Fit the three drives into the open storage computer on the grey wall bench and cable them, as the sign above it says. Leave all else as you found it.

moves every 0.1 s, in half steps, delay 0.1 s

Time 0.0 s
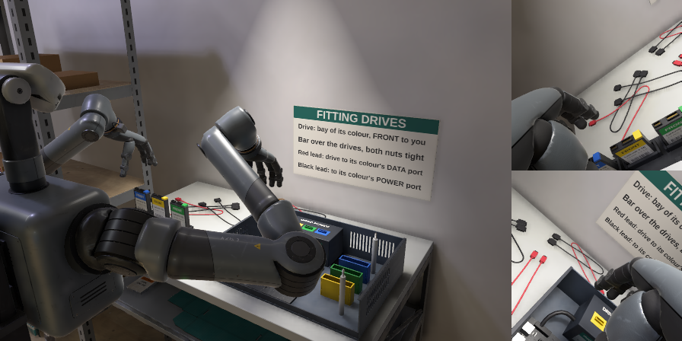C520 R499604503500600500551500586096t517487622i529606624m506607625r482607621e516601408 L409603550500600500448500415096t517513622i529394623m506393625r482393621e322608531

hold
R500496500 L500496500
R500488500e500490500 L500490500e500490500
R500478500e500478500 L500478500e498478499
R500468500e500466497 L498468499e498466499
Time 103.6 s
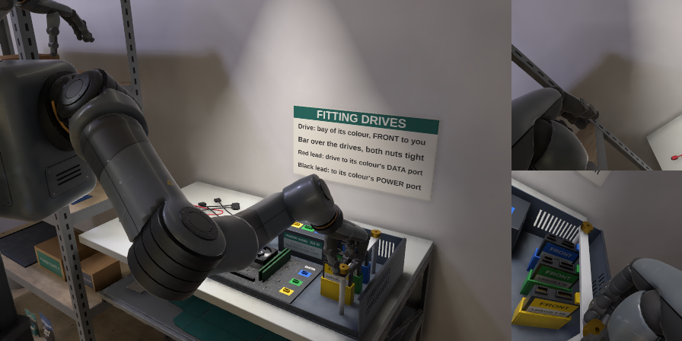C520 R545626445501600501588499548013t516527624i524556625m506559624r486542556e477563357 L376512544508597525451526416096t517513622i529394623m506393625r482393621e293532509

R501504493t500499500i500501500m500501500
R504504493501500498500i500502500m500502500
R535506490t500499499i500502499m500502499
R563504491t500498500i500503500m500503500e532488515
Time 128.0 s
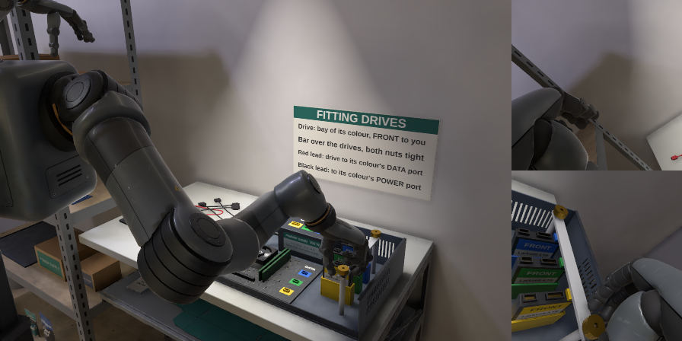C520 R545627443500600499596501529034t517522623i526574625m506571625r487540566e479566360 L377512544508597525451525416096t517513622i529394623m506393625r482393621e293533509

R492496509504436501500i500495499 L499500502
R487496515504474501500
R483496520i499491498 L489504509
R482496521i499490498
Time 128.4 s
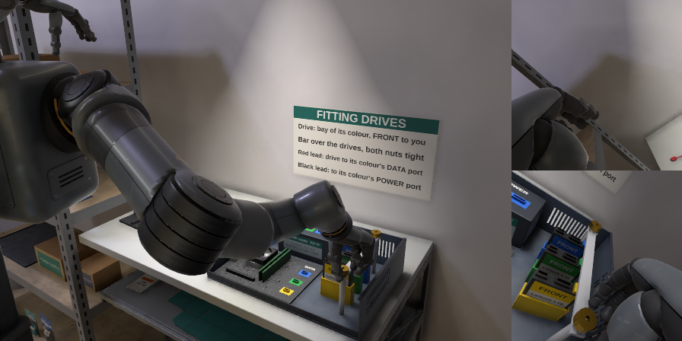C520 R547627441501600499580500561035t517522623i526577625m506571625r487540566e481552354 L378511543507597525451525417096t517513622i529394623m506393625r482393621e293533510

R480496520502494501500i499490498
Ri499490498
Rt500501501i499492499m500497500
Rt500503501i499493500m500495500
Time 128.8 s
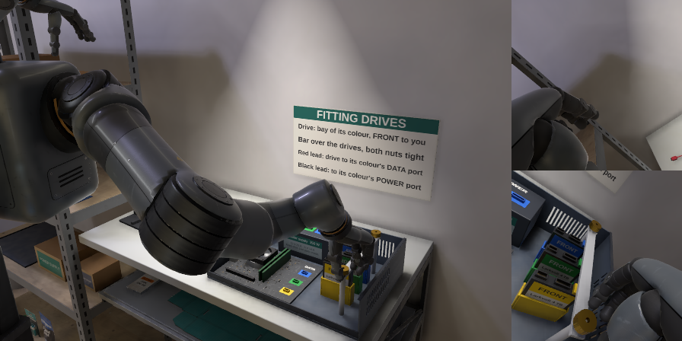C520 R547627442501600498580500560035t517522623i526576625m506571625r487540566e482552354 L378511543507597525451526417096t517513622i529394623m506393625r482393621e293533509

R479496519t500504501m500495500
R480496517t500505500m500495500 L493502508
Rt500506500i499490499m500495500 L495502506
Rt500505500m500495500
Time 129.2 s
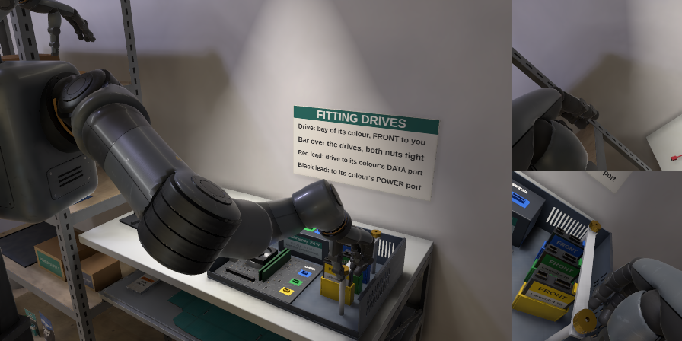C520 R547627441501600498580500560027t517526624i526576626m506565625r487540566e482552354 L377511544507597525451525417096t517513622i529394623m506393625r482393621e293533509

Rt500505500i499489499m500495500
Rt500505500i499489499m500495500
Rt500501500i499488499m500495500
Ri499486498m500494500
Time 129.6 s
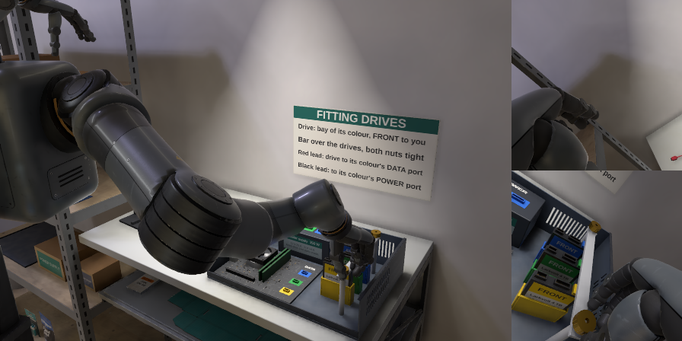C520 R547627442502600499580500560019t516531624i526575627m506559625r487540566e482552354 L378511544507597525451525417096t517513622i529394623m506393625r482393621e293533509

Ri499485498m500494500
Ri499485498m500495500
Ri499485498
Ri499485498
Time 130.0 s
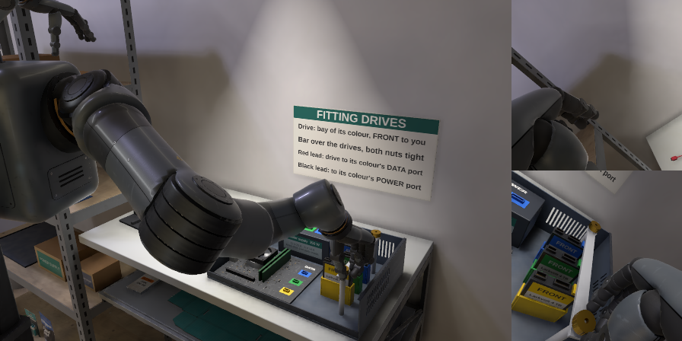C520 R547627442502600498580500560014t516530624i526570627m506552625r487540566e482552354 L378511544507597525451525417096t517513622i529394623m506393625r482393621e293533509

Ri499484497
Ri498483497
Rt501503499i499486497m500499499
Rt501510497i499486496m500496498r500500499
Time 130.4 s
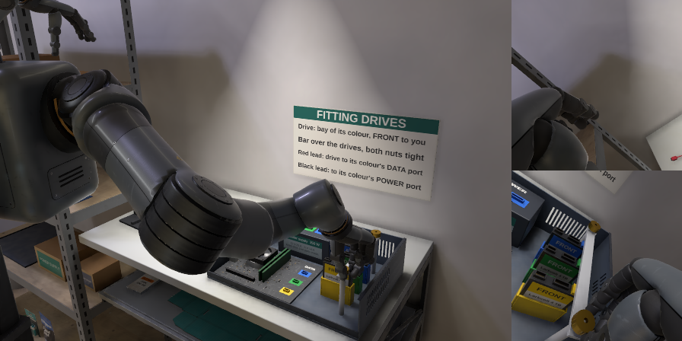C520 R547627441502600498580499561012t516530624i525566627m506552625r487540566e482552354 L378511544507597525451525417096t517513622i529394623m506393625r482393621e293533509

Rt502518494i499482494m500492496r500500497
Rt503525490i498477492m500489494
Rt504524491r500500497
Ri498476492r500500497
